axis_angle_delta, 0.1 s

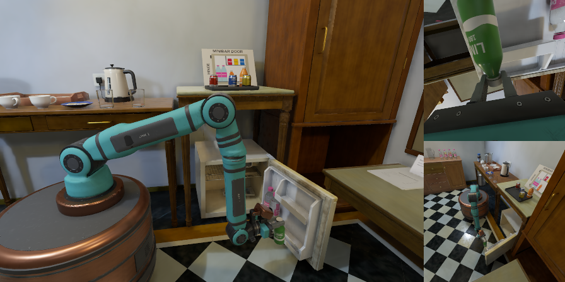R 761 -490 304, 95 -30 2, 30 95 -1, 29. Base. Camera 18 -961 967, 56 77 -31, 81 -59 0

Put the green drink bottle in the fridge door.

position: 0.8 -0.2 -0.5; rotation: -0.26 -0.97 0.02 0.4; gripper: 2.5
base: 0.0 0.0 0.0
